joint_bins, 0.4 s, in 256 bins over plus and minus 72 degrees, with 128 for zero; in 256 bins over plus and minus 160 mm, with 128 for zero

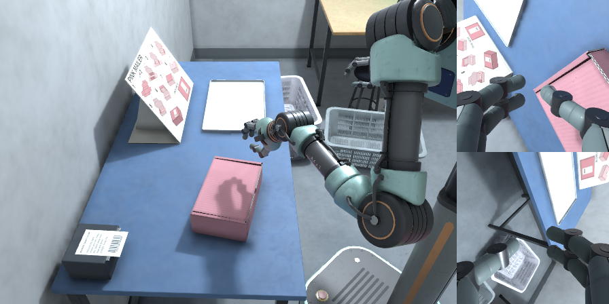R joints -35 24 133 24 -45 -5, 401 -230 188, 72 26 -64, 61 22 77, 30, tips 0 -24 146, 12 23 147, -12 23 147. L joints -35 28 133 14 -47 10, 403 266 180, 72 -13 -68, -67 14 -73, 16, tips 0 17 146, 12 -16 147, -12 -16 147. Torso joints 828. Base. Camera -208 881 877, 58 -50 -65, -67 -74 -2

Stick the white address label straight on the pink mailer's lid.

128 129 128 128 128 128 60 128 128 128 128 128 128 128 128 128 126 150 122 98 115 190 33 128 128 128 128 128 128 128 128 128 128 128 128 128
